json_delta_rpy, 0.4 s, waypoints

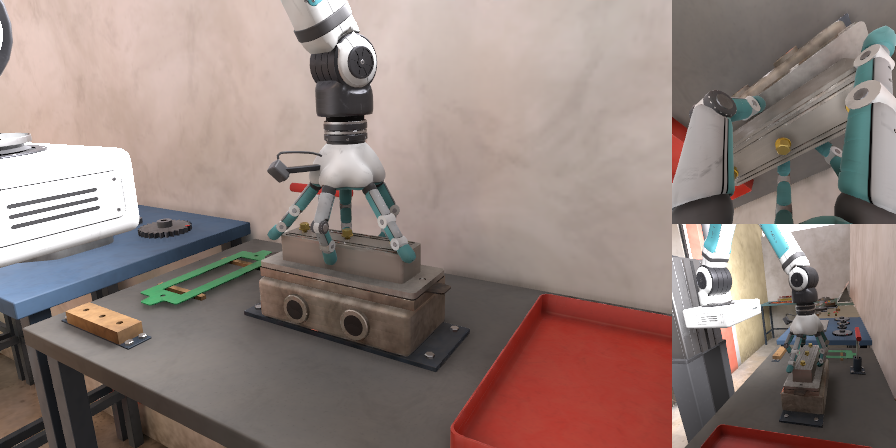R 468 -144 125, 0 0 -100, 100 1 0, 80, tips 0 -48 147, 111 -36 131, 28 38 147, -28 39 147, -111 -36 131. Camera -114 -528 350, 79 55 -27, 56 -83 -4

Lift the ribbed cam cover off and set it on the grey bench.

{"arm": {"rotation": {"roll": 0.1, "pitch": -0.2, "yaw": -0.2}, "thumb": {"thumb_x": 0.0, "thumb_y": 0.7, "thumb_z": 0.1}, "index": {"index_x": -0.3, "index_y": 0.4, "index_z": 0.3}, "middle": {"middle_x": -0.4, "middle_y": -0.4, "middle_z": 0.0}, "ring": {"ring_x": -0.1, "ring_y": 0.4, "ring_z": 0.1}, "little": {"little_x": -2.6, "little_y": -1.3, "little_z": -3.5}}}
